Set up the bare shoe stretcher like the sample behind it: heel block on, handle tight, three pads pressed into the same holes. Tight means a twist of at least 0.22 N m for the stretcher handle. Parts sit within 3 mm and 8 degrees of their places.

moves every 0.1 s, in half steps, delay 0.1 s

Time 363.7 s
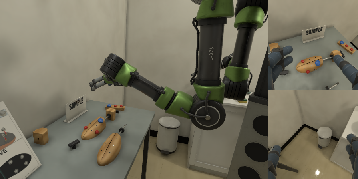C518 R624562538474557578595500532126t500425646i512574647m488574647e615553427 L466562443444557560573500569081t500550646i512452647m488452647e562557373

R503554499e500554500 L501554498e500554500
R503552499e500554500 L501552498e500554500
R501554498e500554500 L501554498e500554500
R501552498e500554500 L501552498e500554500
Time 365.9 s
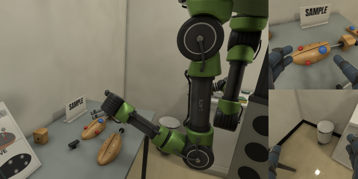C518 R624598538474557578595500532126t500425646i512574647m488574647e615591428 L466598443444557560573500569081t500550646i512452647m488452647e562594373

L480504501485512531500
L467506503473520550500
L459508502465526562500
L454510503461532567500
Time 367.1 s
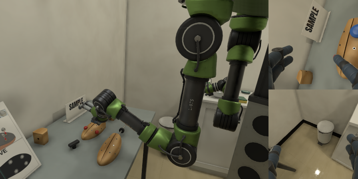C518 R624598538474557578595500532126t500425646i512574647m488574647e615591428 L446601445434535566548588502081t500550646i512452647m488452647e550595377

L451506501443546552500
L452506502441546546500
L452508502439546544500
L452506502436548541500
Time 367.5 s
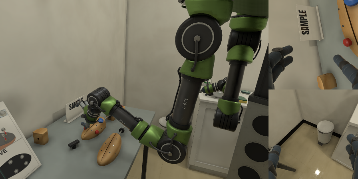C518 R624598538474557578595500532126t500425646i512574647m488574647e615591428 L437602446441539571517591463081t500550646i512452647m488452647e542595380

L452504502437550539500
L452504502435550534500
L453504500433550531500
L453504500432550529500
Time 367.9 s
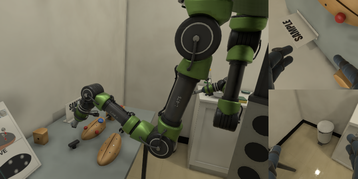C518 R624598538474557578595500532126t500425646i512574647m488574647e615591428 L429604446452553570483572433081t500550646i512452647m488452647e533594385

L455504501432550524500
L455502501430550522500
L456502503430552517500
L457502501427552514500
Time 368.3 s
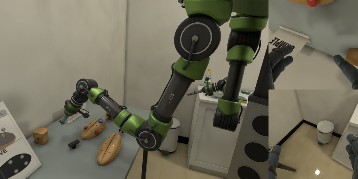C518 R624598538474557578595500532126t500425646i512574647m488574647e615591428 L422605446462572558453539421081t500550646i512452647m488452647e523591390

L457502501426552509500
L457500501427550508500
L458500499427550503500
L460500500428550499500
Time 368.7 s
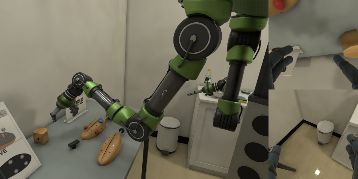C518 R624598538474557578595500532126t500425646i512574647m488574647e615591428 L415606446471590534429504430081t500550646i512452647m488452647e514586398

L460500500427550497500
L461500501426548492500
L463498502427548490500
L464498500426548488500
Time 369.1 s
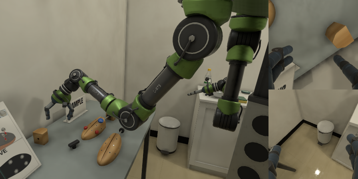C518 R624598538474557578595500532126t500425646i512574647m488574647e615591428 L408607446479598501412481456081t500550646i512452647m488452647e505580406

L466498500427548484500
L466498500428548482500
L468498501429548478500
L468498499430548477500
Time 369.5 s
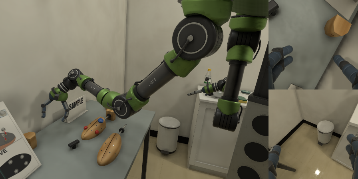C518 R624598538474557578595500532126t500425646i512574647m488574647e615591428 L402607445483592465403479491081t500550646i512452647m488452647e498572414

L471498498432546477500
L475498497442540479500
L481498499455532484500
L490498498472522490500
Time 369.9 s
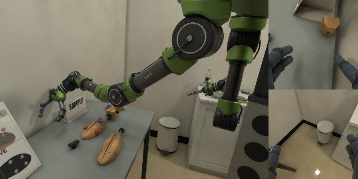C518 R624598538474557578595500532126t500425646i512574647m488574647e615591428 L397607444482576438402494521081t500550646i512452647m488452647e493563421

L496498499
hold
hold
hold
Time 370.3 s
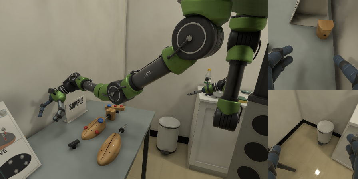C518 R624598538474557578595500532126t500425646i512574647m488574647e615591428 L396607444480571432404500528081t500550646i512452647m488452647e491560423

L493504478498498499500t500509500i500491500m500491500
L483512458494498500500
L472518437491498501500
L467522426490498503500
L465522421488500504500
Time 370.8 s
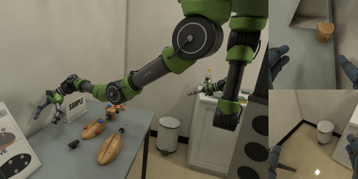C518 R624598538474557578595500532126t500425646i512574647m488574647e615591428 L393608439481569430404500527097t500558646i512444647m488444647e490560421

L465522419488498504500t500501500
L467520426488500504500
L473516439490500503500
L483510460
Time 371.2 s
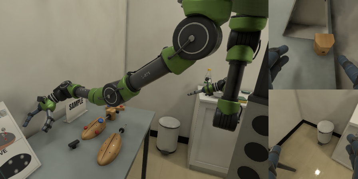C518 R624598538474557578595500532126t500425646i512574647m488574647e615591428 L388612428480564426404500526099t500559646i512443647m488443647e487560417

L493504478497500501500
hold
hold
hold
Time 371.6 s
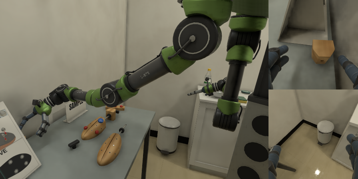C518 R624598538474557578595500532126t500425646i512574647m488574647e615591428 L385614421479562424404500526099t500559646i512443647m488443647e486560416

hold
hold
hold
L502496501
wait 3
L495512485504502499500
L486526469507504498500
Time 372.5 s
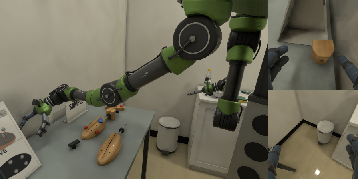C518 R624598538474557578595500532126t500425646i512574647m488574647e615591428 L385614421479562424404500526099t500559646i512443647m488443647e485559416

L479536458509504499500
L480536456509504499500t500497500i500503500m500503500
L483534460509504499500t500496500i500504500
L486530463507504498500t500496500m500504500
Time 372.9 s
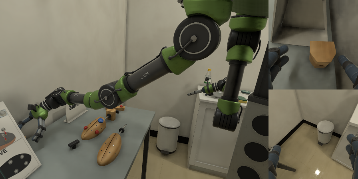C518 R624598538474557578595500532126t500425646i512574647m488574647e615591428 L382618417479564426404500528099t500559646i512443647m488443647e484560412

L492520474505502498500t500496500i500504500m500504500
L497510484t500496500i500504500m500504500
Lt500496500i500504500m500504500
L501498498t500501500i500504500m500504500
